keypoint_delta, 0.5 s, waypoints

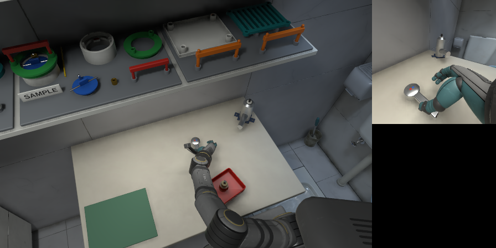R 81 1003 590, -32 77 56, 87 0 50, 57, tips 13 5 104, 17 74 105, 3 74 105. Base. Camera 1053, 1 81 58, 100 -1 0

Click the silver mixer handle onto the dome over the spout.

R480523542506507491494507490t500504500i500497500m500498500 B500500500
